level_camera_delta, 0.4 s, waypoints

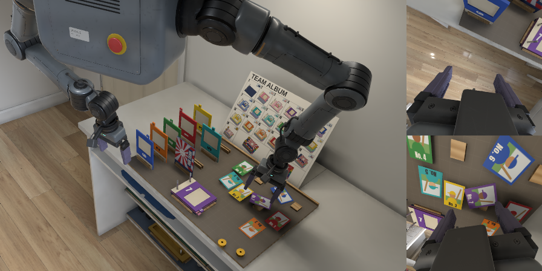R 278 984 1006, -22 97 5, 90 23 -37, 88. L -218 888 1048, 9 98 15, 83 0 -56, 94. Base. Camera 1053, 5 60 80, 100 -8 0

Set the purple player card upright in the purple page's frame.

R519503508490493491500 L500500500500500500500 B500500500
